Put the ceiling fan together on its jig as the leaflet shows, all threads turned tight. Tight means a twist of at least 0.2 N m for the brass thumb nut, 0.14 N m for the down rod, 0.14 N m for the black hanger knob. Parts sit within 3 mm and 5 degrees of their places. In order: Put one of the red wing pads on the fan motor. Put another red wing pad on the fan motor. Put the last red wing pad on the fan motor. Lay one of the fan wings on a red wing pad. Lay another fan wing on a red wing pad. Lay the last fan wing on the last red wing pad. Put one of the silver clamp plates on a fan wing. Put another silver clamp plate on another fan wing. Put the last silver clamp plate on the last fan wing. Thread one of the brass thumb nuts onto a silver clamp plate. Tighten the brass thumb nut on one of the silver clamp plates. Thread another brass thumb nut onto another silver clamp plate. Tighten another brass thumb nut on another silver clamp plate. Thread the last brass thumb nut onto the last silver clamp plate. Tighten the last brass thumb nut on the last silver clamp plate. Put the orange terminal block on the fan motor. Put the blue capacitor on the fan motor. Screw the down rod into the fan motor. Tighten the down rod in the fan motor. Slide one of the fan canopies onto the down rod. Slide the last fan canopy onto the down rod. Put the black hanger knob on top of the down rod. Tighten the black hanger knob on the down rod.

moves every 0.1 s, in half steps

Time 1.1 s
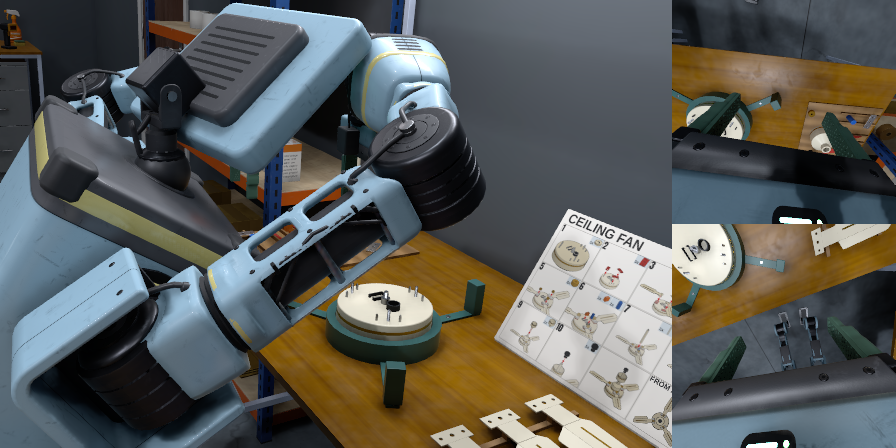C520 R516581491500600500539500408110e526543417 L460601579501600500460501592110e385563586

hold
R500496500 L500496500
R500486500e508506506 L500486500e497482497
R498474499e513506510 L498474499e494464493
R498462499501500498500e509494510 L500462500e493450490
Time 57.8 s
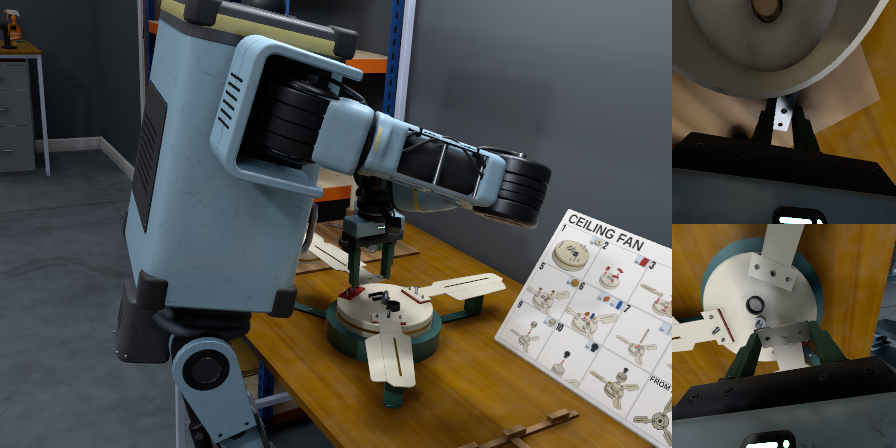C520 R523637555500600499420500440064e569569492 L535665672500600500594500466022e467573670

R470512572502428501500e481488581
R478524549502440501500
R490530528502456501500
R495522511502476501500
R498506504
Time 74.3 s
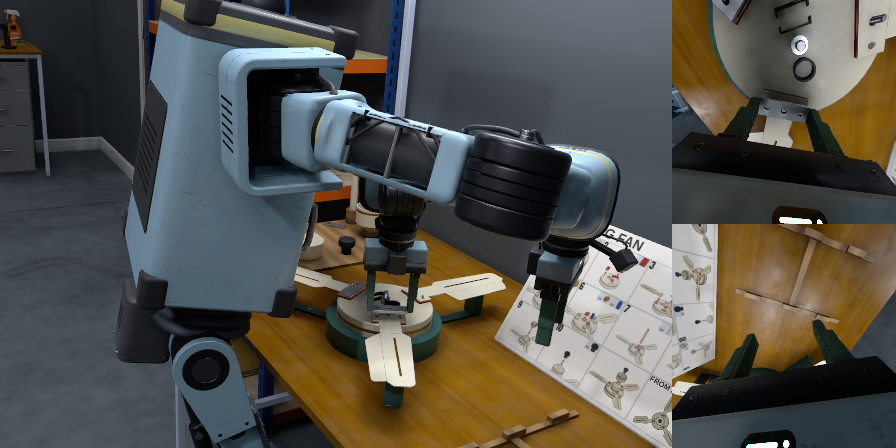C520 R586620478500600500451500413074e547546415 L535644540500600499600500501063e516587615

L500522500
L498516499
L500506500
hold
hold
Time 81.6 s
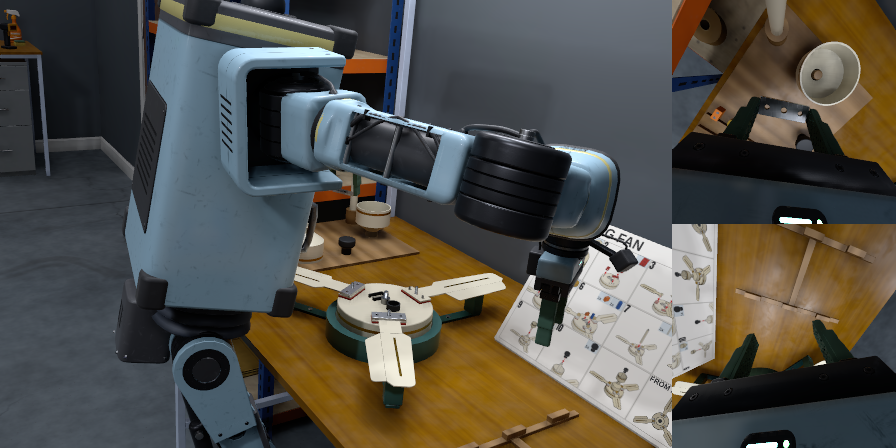C520 R586620477500600500451500413074e547546415 L514634691510598516584500446063e437553677

L528506399500512500500
L528504399498512499500
L526506398497510501500
L528506399500510500500
L528506399500512500500
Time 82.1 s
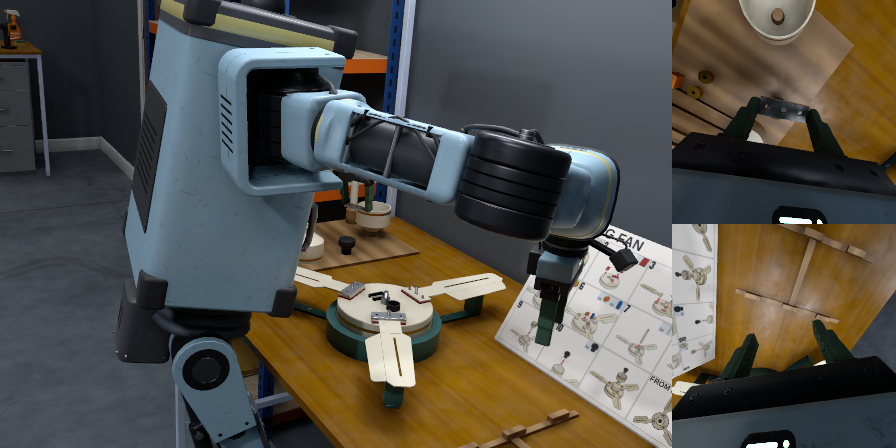C520 R586620478500600500451500413074e547546415 L522635663512598515578501437063e447556677

L526506398498512499500
L528506399498510499500e565518492
L527504400500510500500e574518487
L527504400500510500500e576522481
L526506398498512499500
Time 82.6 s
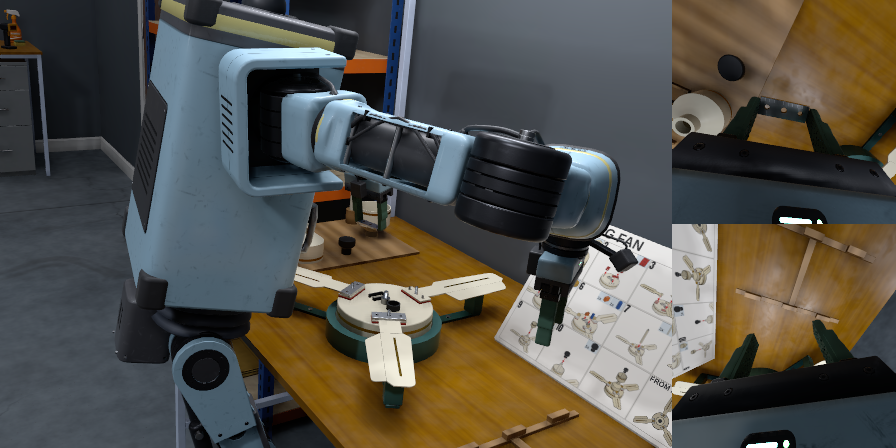C520 R586620478500600500451500413074e547546415 L530637635513598514571500430063e465561674

L526506398497512501500
L528506399500510500500
L529504401500510500500
L528504399500512500500
L528504399498510499500
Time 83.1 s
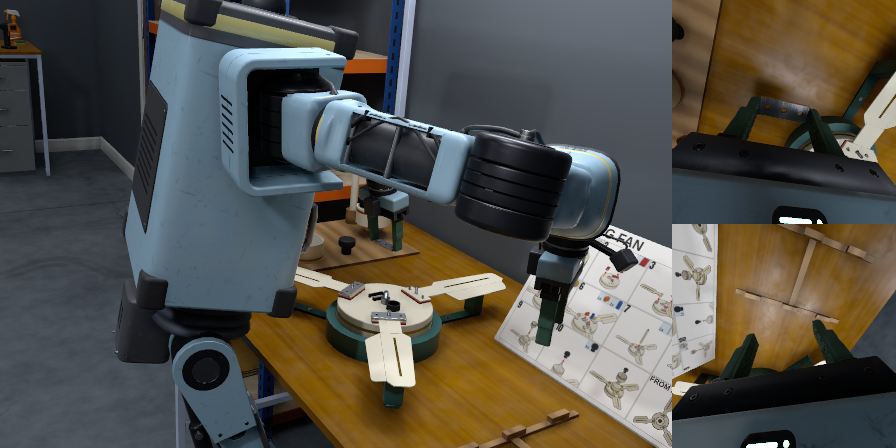C520 R586620478500600500451500413074e547546415 L538639608514598512563500422063e487569663

L526506398498510499500
L526506398500512500500e575516430
L527506400500512500500
L529504401500510500500
L525506404498510499500
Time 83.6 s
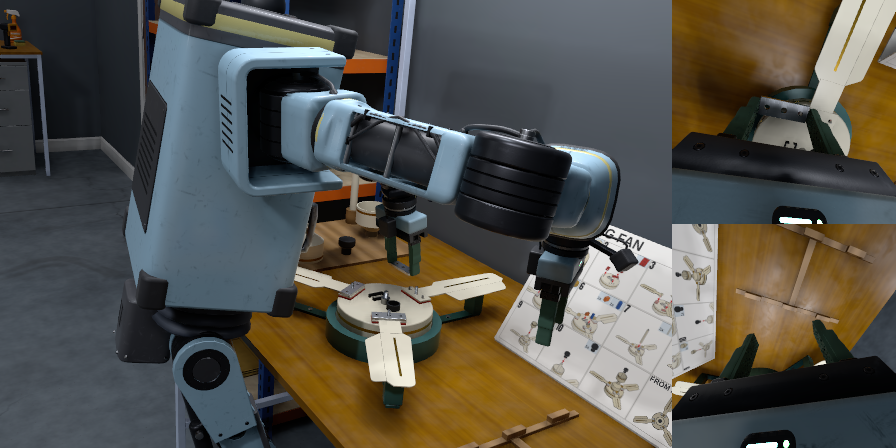C520 R586620478500600500451500413074e547546415 L546640580515598511555501417063e507575644

L521502419498508499500
L515502441500506500500
L507502470500504500500
L501502492
hold
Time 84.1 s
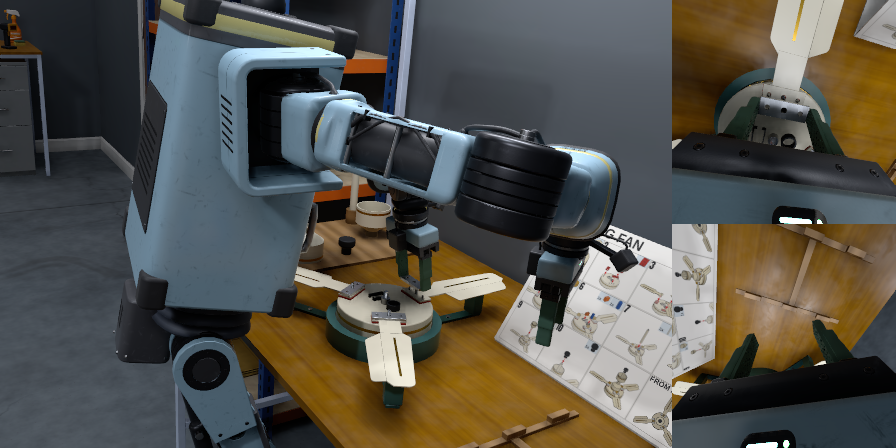C520 R586620477500600500451500413074e547546415 L549641566516598510551500414063e514577633

hold
L507504508502500501500
L514508513504500502500
L511512509
L504514502
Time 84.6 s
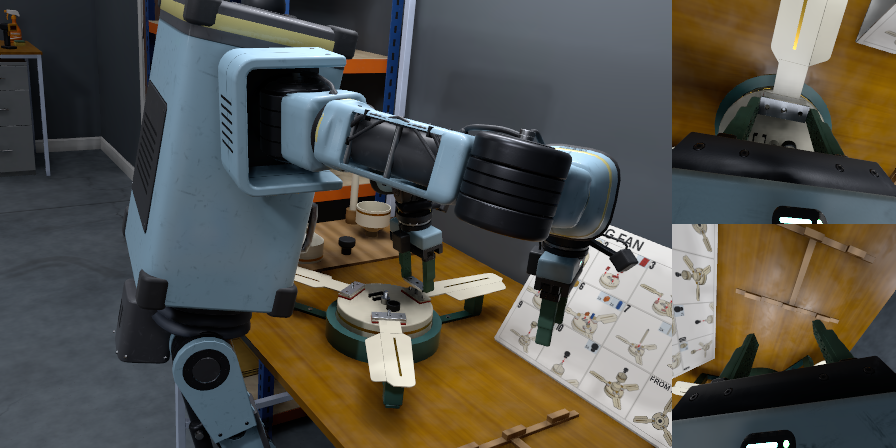C520 R586620478500600500451500413074e547546415 L551642568515598511551502414063e514577632

L498520499
L500526500
L500516500
L500504500
L500500500
